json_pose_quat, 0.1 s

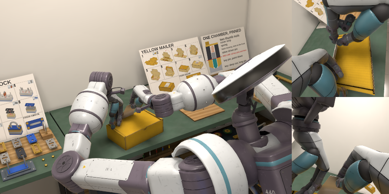R 827 59 1050, 66 13 -74, 75 -18 64, 0, tips 21 49 153, 25 64 155, 9 56 79. L 813 165 980, -19 19 -96, -69 67 27, 30, tips 21 -33 153, 30 -83 154, 6 -83 155. Base. Camera -561 690 1849, 80 -40 -45, -47 -88 -5
{"right": {"position": [0.827, 0.059, 1.050], "rotation": [0.179, 0.702, 0.614, 0.312], "gripper": 0.000, "thumb": [0.021, 0.049, 0.153], "index": [0.025, 0.064, 0.155], "middle": [0.009, 0.056, 0.079]}, "left": {"position": [0.813, 0.165, 0.980], "rotation": [0.052, 0.385, -0.913, -0.124], "gripper": 0.030, "thumb": [0.021, -0.033, 0.153], "index": [0.030, -0.083, 0.154], "middle": [0.006, -0.083, 0.155]}, "base": [0.000, 0.000, 0.000]}

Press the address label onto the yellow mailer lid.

{"right": {"position": [0.813, 0.056, 1.035], "rotation": [0.179, 0.702, 0.614, 0.311], "thumb": [0.029, 0.062, 0.148], "index": [0.027, 0.053, 0.151]}, "left": {"position": [0.814, 0.165, 0.974], "rotation": [0.053, 0.385, -0.912, -0.129], "gripper": 0.034, "index": [0.031, -0.093, 0.156]}}
